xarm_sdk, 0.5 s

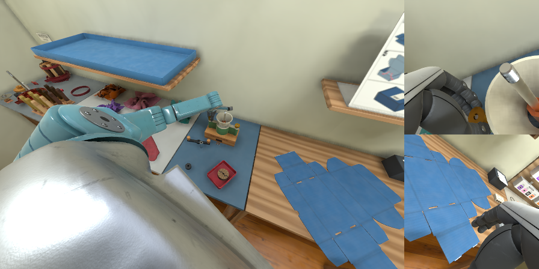R 385 -398 155, 0 0 -100, 100 0 0, 96, tips 15 -12 123, 21 106 124, 4 106 125. L 532 461 142, 0 0 -100, -58 -81 0, 21, tips 18 -28 125, 24 -63 126, 6 -63 125. Base. Head 47 50. Camera 83 56 699, 44 47 -77, 73 -68 0
right.set_servo_cartesian([385.0, -397.7, 154.6, -180.0, 0.0, 90.0])
right.set_gripper_position(850)
right.move_thumb(15.0, -12.0, 123.1)
right.move_index(21.2, 105.6, 124.3)
right.move_middle(4.0, 106.3, 125.3)
left.set_servo_cartesian([532.0, 460.9, 141.6, 179.9, 0.1, -35.8])
left.set_gripper_position(184)
left.move_thumb(17.7, -27.7, 124.6)
left.move_index(23.9, -63.5, 125.7)
left.move_middle(6.2, -63.4, 125.0)
base.move(0.0, 0.0, 0.0)
head.move(46.9, 50.0)

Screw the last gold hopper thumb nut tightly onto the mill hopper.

right.set_servo_cartesian([384.9, -397.6, 154.9, -180.0, 0.1, 90.0])
left.set_servo_cartesian([532.0, 461.7, 142.2, 180.0, 0.0, -56.1])
left.set_gripper_position(40)
left.move_thumb(15.5, -56.6, 113.6)
left.move_index(20.9, -46.1, 120.0)
left.move_middle(5.3, -51.8, 120.5)
base.move(0.1, -0.1, 0.0)
head.move(46.8, 50.0)
